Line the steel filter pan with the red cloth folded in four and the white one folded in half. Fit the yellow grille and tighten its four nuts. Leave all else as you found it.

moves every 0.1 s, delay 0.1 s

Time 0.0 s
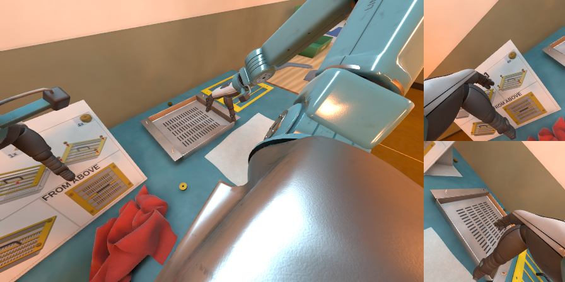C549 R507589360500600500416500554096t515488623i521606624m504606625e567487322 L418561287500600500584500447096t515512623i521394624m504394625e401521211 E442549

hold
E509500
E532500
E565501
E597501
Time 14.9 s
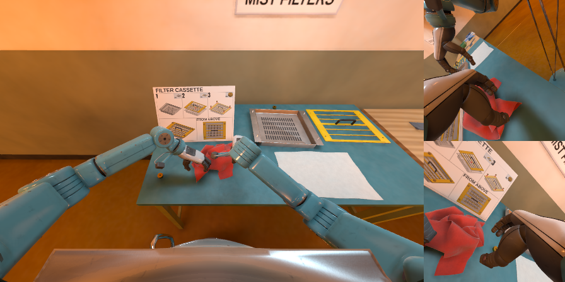C550 R522627335500600508526492596056t515511624i521582625m504582625e572603265 L482639325501600500400501501056t515489624i521418625m504417625e405585280 E500550

R484530491496512501500 L500506500
R489521494497508501500 L500505500
R493514496498505500500
R497507499
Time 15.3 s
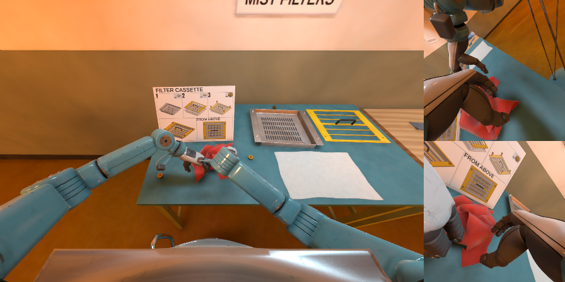C550 R515640331500600501543499590056t515511624i521582625m504582625e561606263 L482642325501600500400501501056t515489624i521418625m504417625e406586280 E500550

hold
hold
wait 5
L500504500
L500508500
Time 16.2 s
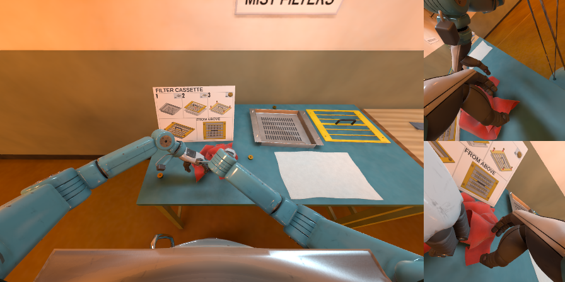C550 R514642331501600501544499590056t515511624i521582625m504582625e560606262 L482642325501600500400501501056t515489624i521418625m504417625e406586280 E500550

L501515499
L502519499
L502522499
L502522499
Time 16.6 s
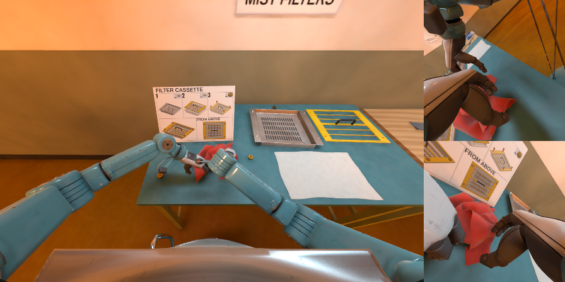C550 R514642331501600501544499590056t515511624i521582625m504582625e560606262 L482648325501600500400501501056t515489624i521418625m504417625e408588279 E500550

L502519498
L501513499
L500508500
L500505500
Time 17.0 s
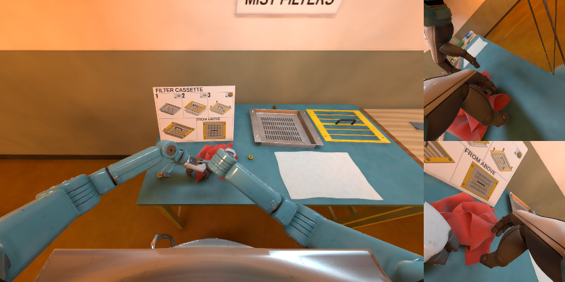C550 R514642331501600501544499590056t515511624i521582625m504582625e560606262 L483655324501600500400501501056t515489624i521418625m504417625e411590278 E500550

R500500501 Lt499500500
hold
hold
hold
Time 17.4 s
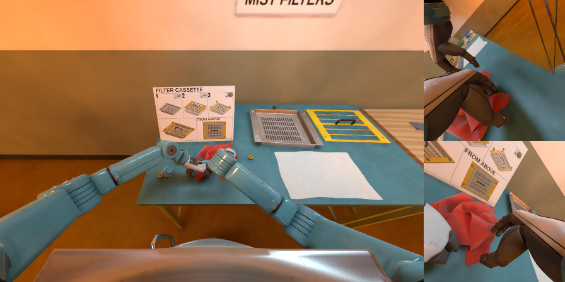C550 R514642331501600501544499590056t515511624i521582625m504582625e560606263 L483655325501600500400501501057t516490624i521418625m504418625e411590278 E500550

L499503499t499496500i500503500m500503500
L499502499t499494500i500505500m500505500
Li500505500
Li500505500m500505500
Lt500495500i500505500m500505500
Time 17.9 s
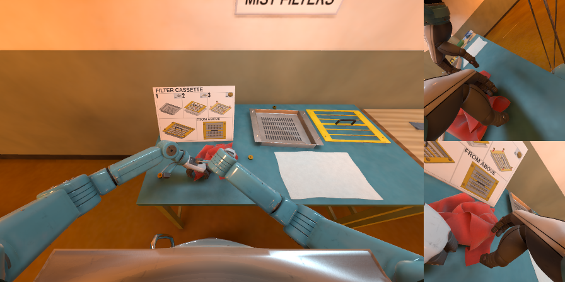C550 R514642331501600501544499590056t515511624i521582625m504582625e560606263 L483655324501600500400501501050t515488624i521422625m504422625e411590278 E500550

Lt500495500i500504500m500505500
Lt500495500i500504500m500505500
Lt500495500i500504500m500505500
Lt500495500i500504500m500505500
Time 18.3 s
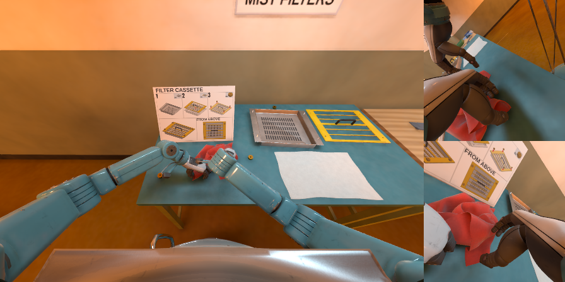C550 R514642331501600501544499590056t515511624i521582625m504582625e560606263 L483655325500600500400500501043t515486624i521428625m504428625e411590278 E500550

Lt500494500i500504500m500505500
Li500504500m500505500
Lt500494500i500504500m500505500
Lt500494500i500504500m500505500
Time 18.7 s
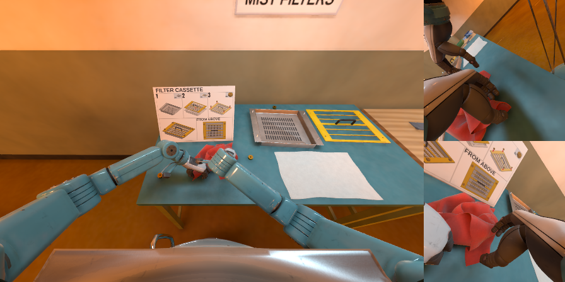C550 R514642331501600501544499590056t515511624i521582625m504582625e560606263 L483655325500600500400500501035t515483625i521433625m504434625e411590278 E500550

Lt500494500i500504500m500505500
Lt500493500i500504500m500505500
Lt500493500i500504500m500505500
Lt500492499i500504500m500505500
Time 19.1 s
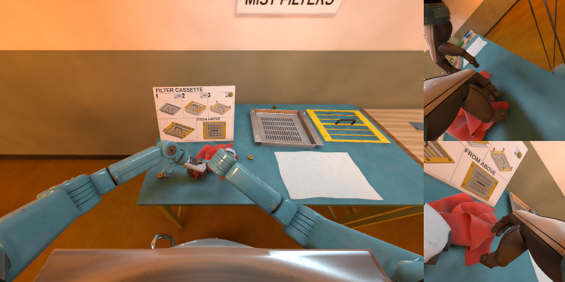C550 R514642331501600501544499590056t515511624i521582625m504582625e560606263 L483655325500600500400500501026t515480625i521437625m504440625e411590278 E500550

Lt500492499i500504500m500505500
Lt500492500i500505500m500505500
Lt500493500i500505500m500505500
Lt500493500i500505500m500505500
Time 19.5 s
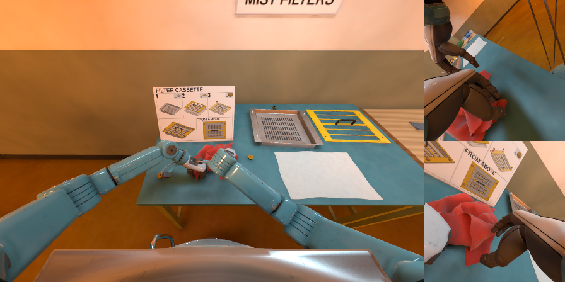C550 R514642331501600501544499590056t515511624i521582625m504582625e560606263 L483655325500600500400500501015t515475625i521443625m504446626e411590278 E500550

Lt500491499i500505500m500506500
Li500505500m500505500
Lt500491499i500505499
Li500506499
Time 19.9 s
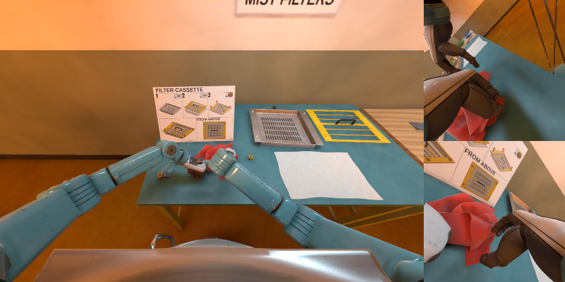C550 R514642331501600501544499590056t515511624i521582625m504582625e560606263 L483655325501600500400501501003t515469625i521448626m504452626e411590278 E500550

L499502499t500493500
L497501499500499499500t500492499
L494499499500498499500t500491499
L489495498500497498500t500491499
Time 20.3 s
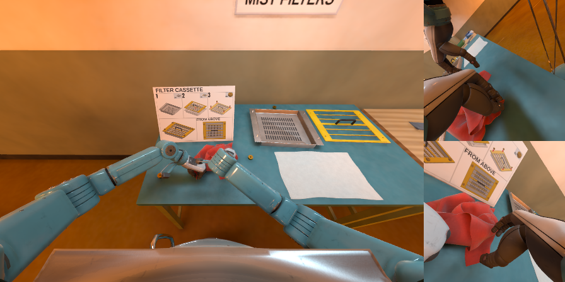C550 R514642331501600501544499590056t515511624i521582625m504582625e560606263 L482655324501600501400501500000t515465625i521452625m504452626e410590278 E500550

L485490498500495497500t500494498m500503498
L480487499500493497500t501487495i499507497m500505497
L478486499500493497500t502480493i498512495m500507496
L480486498500493497500t502479492i498513494m501507496
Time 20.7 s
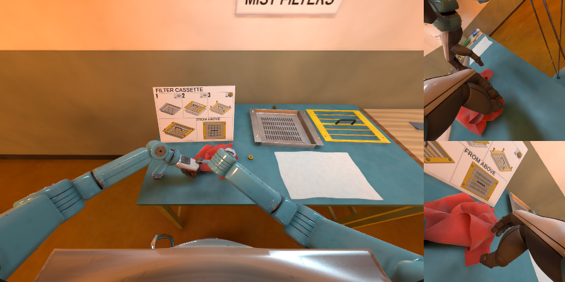C550 R514642331501600501544499590056t515511624i521582625m504582625e560606263 L475651324505600501400505492000t515462625i521451625m504453626e403589274 E500550

L483488498500494497500
L487492499500496498500
L492495500500498499500
L496498500500499499500
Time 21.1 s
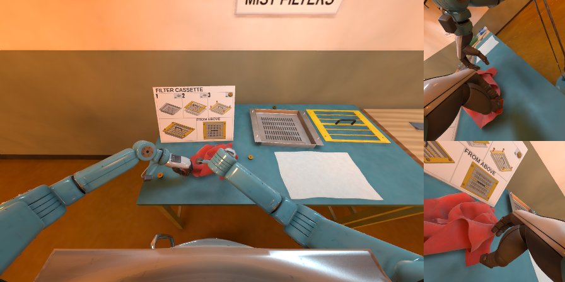C550 R514642331501600501544499590056t515511624i521582625m504582625e560606263 L469646323508600502402508485000t514461625i519451625m505453626e395587269 E500550

hold
L500500500
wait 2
R500501499500502500500
R501502499500504500500
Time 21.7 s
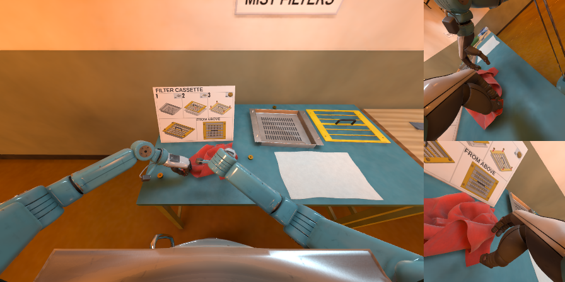C550 R514642331501600501544499590056t515511624i521582625m504582625e560606263 L468646323509600502402509484000t514461625i519451625m505453626e394587269 E500550

R501504499500507500500
R502506498500509500500
R502507497500511500500
R503508496500513500500
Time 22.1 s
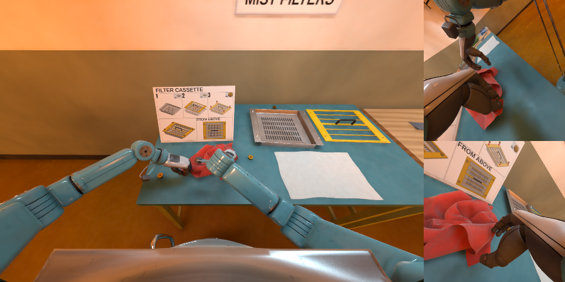C550 R515643330501600501552499585056t515511624i521582625m504582625e558607262 L468646323509600502402509484000t514461625i519451625m505453626e394587269 E500550

R502507497500513500500
R502506498500511500500
R501504498500507500500
R501503499500504500500
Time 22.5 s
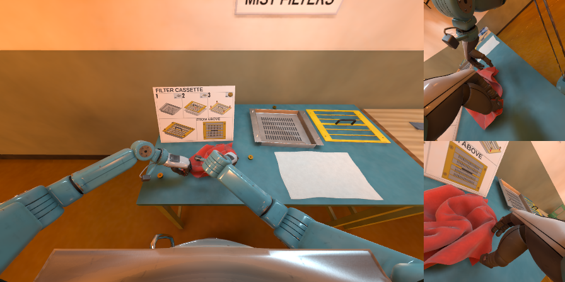C550 R516646329501600501567499574056t515511624i521582625m504582625e553607261 L468646323509600502402509484000t514461625i519451625m505453626e394587269 E500550

R501501500500502500500
R500500500500501500500
hold
hold
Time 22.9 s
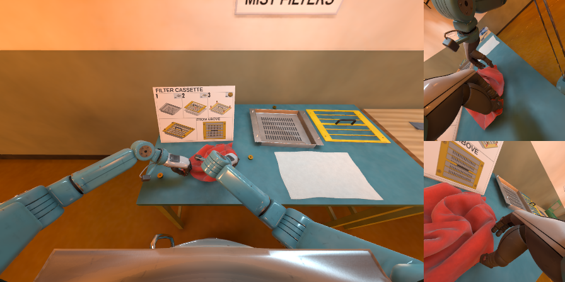C550 R516647329501600501570499572056t515511624i521582625m504582625e552607260 L468646323509600502402509484000t514461625i519451625m505453626e394587269 E500550

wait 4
R501499500 L500496503500498500500
L500491506500497499500
R502497499e504499503 L499483511501495498500
R503495499 L498475516501494497500
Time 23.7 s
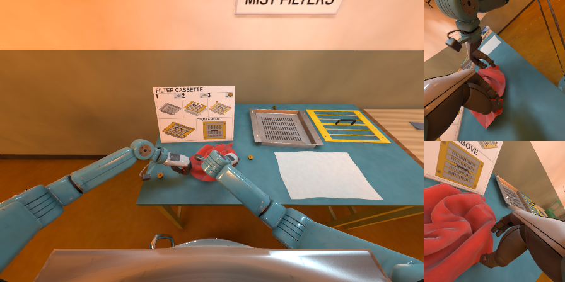C550 R516647329501600501570499571056t515511624i521582625m504582625e552607260 L468644324510600502402510482000t514461625i519451625m505453626e394586269 E500550

R504494499 L498468521501492497500
R504494499 L499465524501490496500
R503495499 L500464525501490496500e497487510
R503495500 L501464525501491496500
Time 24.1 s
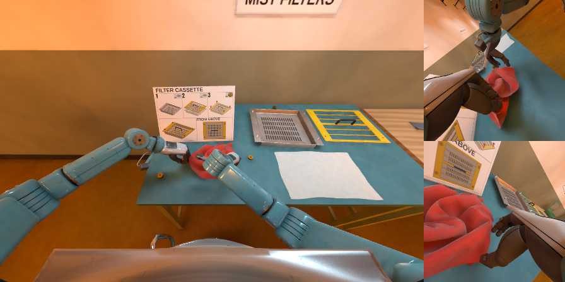C550 R518644328500600501570499571056t515511624i521582625m504582625e554607261 L468631333514599505405515471000t514461625i519451625m505453626e392583271 E500550

R502497500 L502465524501492497500
R501498500 L504467524501492497500
L505468525502492497500
L505469525502493498500
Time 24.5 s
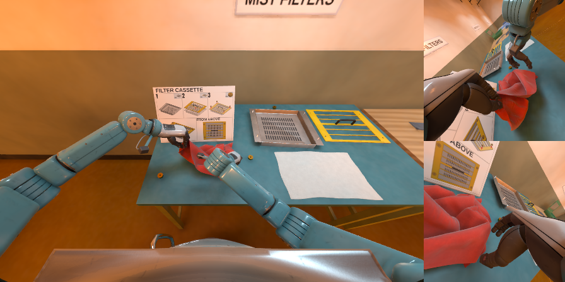C550 R519643328501600501570499572056t515511624i521582625m504582625e555607261 L469617344518598508411520459000t514461625i519451625m505453625e393578277 E500550

L505469524502493498500
L505469524502493498500
L505472522501493498500
L504476518501494498500
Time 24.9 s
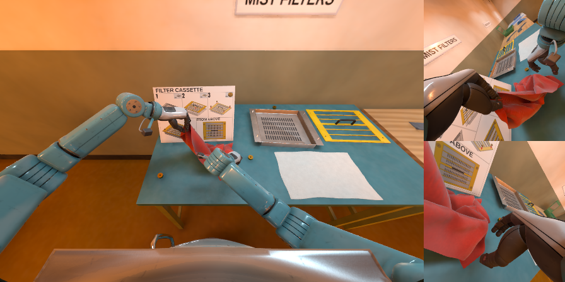C550 R519643328501600501570499571056t515511624i521582625m504582625e555607261 L471603354520597512416524451000t514461625i519451625m505453625e397574283 E500550

L503483513501496498500
L501489508501497499500
L500494504
hold
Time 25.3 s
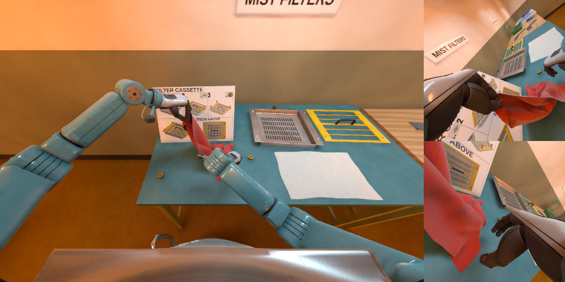C550 R519643328501600501570499571056t515511624i521582625m504582625e555607261 L472595360522597515420526446000t514461625i519451625m505453625e399571287 E500550

hold
hold
hold
hold
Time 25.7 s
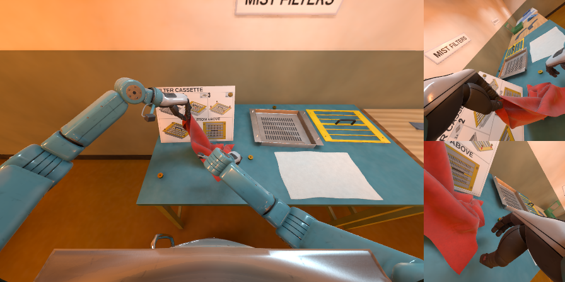C550 R519643328501600501570499571056t515511624i521582625m504582625e555607261 L472595361521597515420526445000t514461625i519451625m505453625e399571287 E500550

hold
hold
hold
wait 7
R498501500500497500500
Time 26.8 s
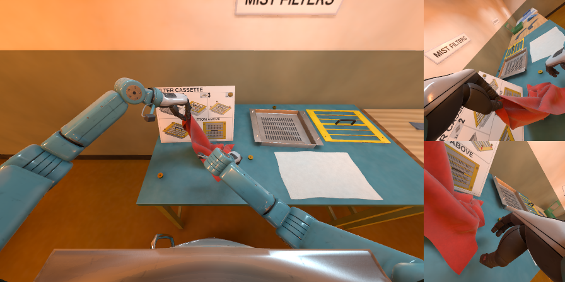C550 R519643328501600501570499571056t515511624i521582625m504582625e555607261 L472595361521597515420526445000t514461625i519451625m505453625e399571287 E500550

R496502500500494500500
R493503500500490500500
R490504501500486500500
R489505501500483500500
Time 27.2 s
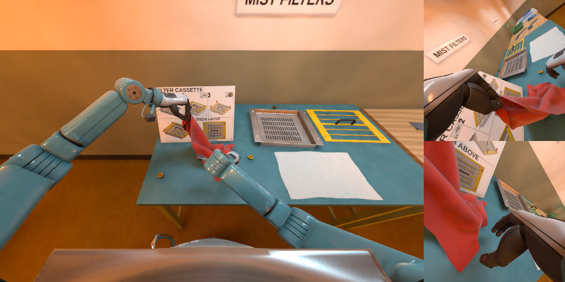C550 R517644328501600501564499577056t515511624i521582625m504582625e556607261 L472595361521597515420526445000t514461625i519451625m505453625e399571287 E500550

R489505501500482500500
R488505501500481500500
R488506502500482500500
R489507501500483501500
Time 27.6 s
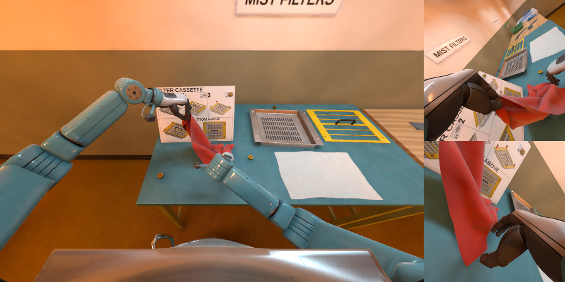C550 R512646329501600501541499591056t515511624i521582625m504582625e559607261 L472595361521597515420526445000t514461625i519451625m505453625e399571287 E500550

R490508501500485501500
R493512501500489500500
R496515500500493500500e505499502
R498516500
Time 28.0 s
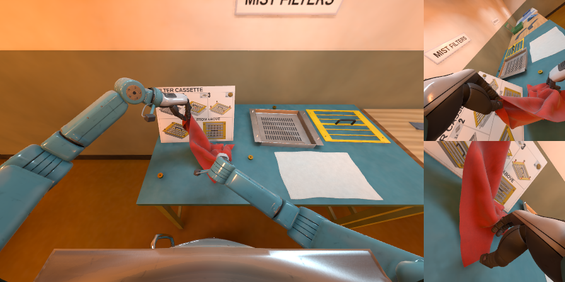C550 R508650329501600501521499598056t515511624i521582625m504582625e562607261 L472595361521597515420526445000t514461625i519451625m505453625e399571287 E500550

R500514500
R500510500
R500506500 L500500500
hold
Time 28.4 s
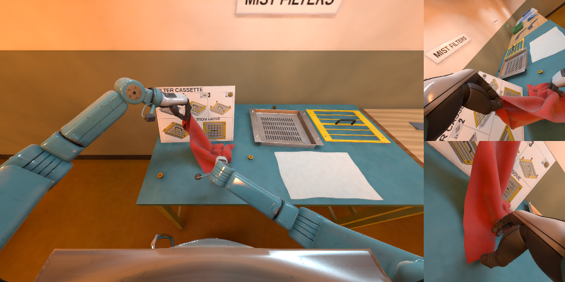C550 R507655329500600501518499598056t515511624i521582625m504582625e563607261 L472595361521597515420526445000t514461625i519451625m505453625e399571287 E500550

hold
Rm500501501
Ri501501501
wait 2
Ri501501500
Rt500501500
Rt500505500i500496500m500495500
R501502499i500495500
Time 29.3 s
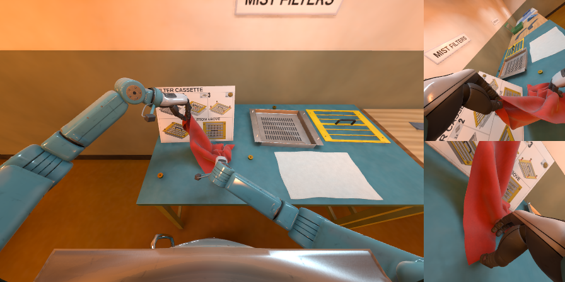C550 R507655330500600502518498598057t515511624i521582625m504583626e563607261 L472595361521597515420526445000t514461625i519451625m505453625e399571287 E500550

Rt500505500m500495500
Rt500504500i500495500m500494500
Rt500504500i500495500m500494500
Rt500504500i500495500m500494500
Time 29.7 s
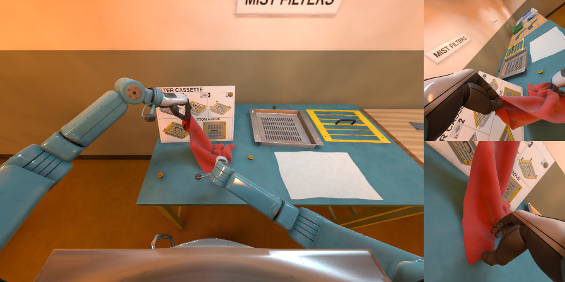C550 R507655329500600502518498598046t515517624i521579626m504577626e563607261 L472595361521597515420526445000t514461625i519451625m505453625e399571287 E500550

Rt500504500i500495500m500494500
Rt500504500i500494500m500494500
Rt500504500m500494500
Rt500504500i500494500m500494500
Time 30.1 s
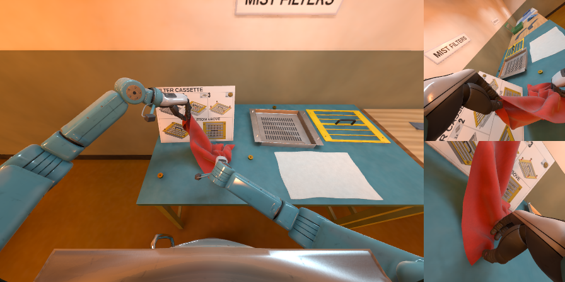C550 R507655330500600502518498598036t515521624i521574626m504569626e563607261 L472595361521597515420526445000t514461625i519451625m505453625e399571287 E500550

Rt500504500i500494500m500494500
Rt500504500i500494500m500494500
Rt500505500i500494500m500494500
Rt500505500i500494500m500494500
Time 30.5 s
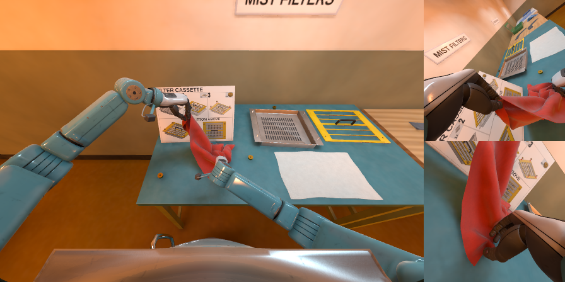C550 R507655330500600502518498598025t515526624i521568626m504562626e563607261 L472595361521597515420526445000t514461625i519451625m505453625e399571287 E500550

Rt500505500i500494500m500494500
Rt500505500i500494500m500494500
Rt500505500i500493500m500494500
Rt500505500i500493500m500494500
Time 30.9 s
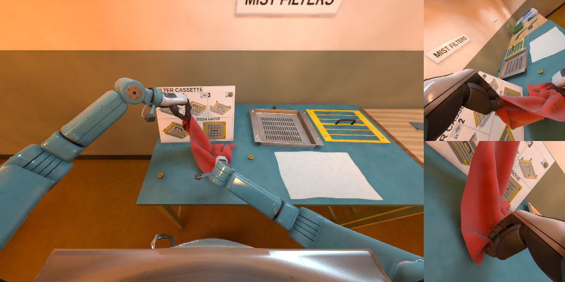C550 R507655330500600502518498598012t515531625i521562626m504555626e563607261 L472595361521597515420526445000t514461625i519451625m505453625e399571287 E500550

Rt500506500i500493499m500493499
Rt500506500i500492499
Rt500507499i500492499
Rt500503499i500493499
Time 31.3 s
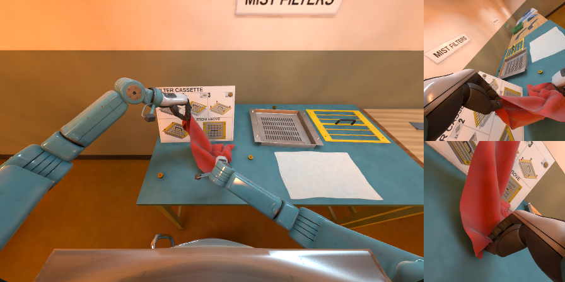C550 R507655330500600502518498598002t515535625i521555626m504549626e563607261 L472595361521597515420526445000t514461625i519451625m505453625e399571287 E500550

Rt500509497m500496498
Rt501517495i499491496m501494497
Rt502524492i498488495m501492496
Rt502524491i498487494
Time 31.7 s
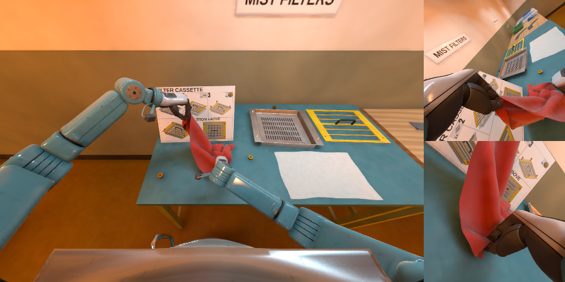C550 R507655330500600501518499598000t515535625i522551626m504549626e563607261 L472595361521597515420526445000t514461625i519451625m505453625e399571287 E500550

R501500499
R502496500
R504487501
R506477502
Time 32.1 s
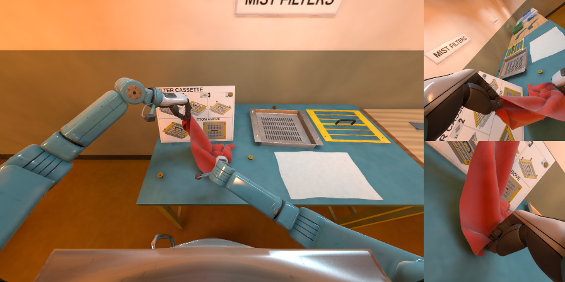C550 R508654329500600501518499598000t515536625i520552626m504549627e563607261 L472595361521597515420526445000t514461625i519451625m505453625e399571287 E500550

R509468504501498500500 L499499498500499500500
R512462506502496500500 L498499495500498500500
R515458507503492500500e522491511 L496498492500496500500
R517456508504489501500e527489512 L494497489499494500500
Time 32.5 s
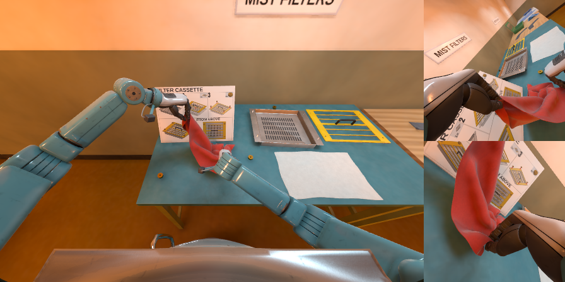C550 R512642331500600503515497599000t515536625i520552626m504549627e567605263 L472594360521597515421526444000t514461625i519451625m505453625e399571286 E500550

R519455509505487501500e529487512 L494496487499492500500
R519456510505485500500e530485511 L493496485500491500500
R519455510505485500500e530482510 L492496484500491500500
R520455510506485501500e530480509 L491496484499492501500
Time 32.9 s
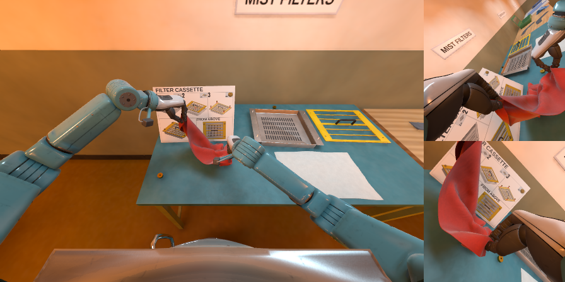C550 R519623335498600509496491599000t515536625i520552626m504549627e580600268 L469593354519597517428526436000t514461625i519451625m505453625e393572282 E500550

R520456510506485501500 L492496485499492501500
R520456511506484501500 L493496485499491500500
R518458510505485501500 L493496486500491500500
R516463508505488501500 L493496487500493500500
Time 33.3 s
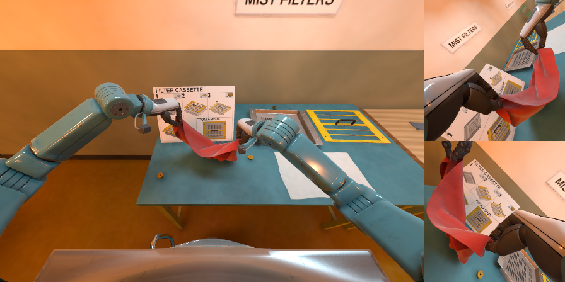C550 R527603340494598517474482595000t515536625i520552626m504549627e592591271 L466591348517597519437525427000t515461625i519451625m505453625e389572277 E500550

R512471506504491501500 L495497490499495500500
R509481505502493500500 L496498494499496501500
R505490503501496500500 L498499497
R502497501
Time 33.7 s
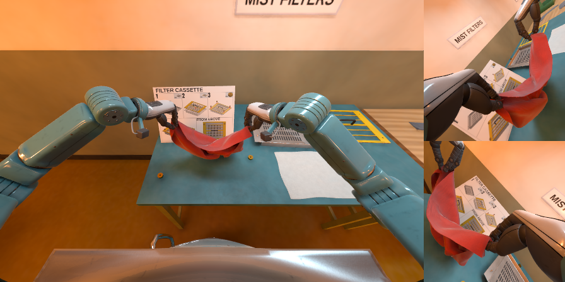C550 R533591343490597522460476589000t515536625i520552626m504549627e599584273 L463590344514597520443524421000t515461625i519451625m505453625e386572275 E500550

hold
hold
hold
hold
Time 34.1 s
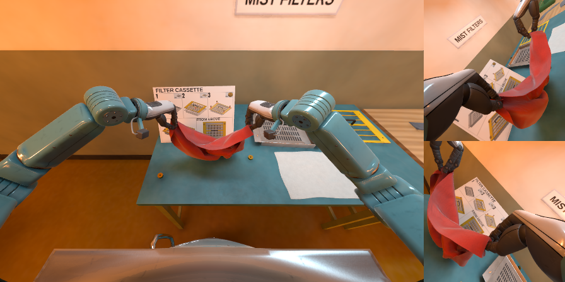C550 R533590343490597522459476588000t515536625i520552626m504549627e600583273 L463590343514597520443524421000t515461625i519451625m505453625e386571275 E500550

hold
R500501500
hold
hold
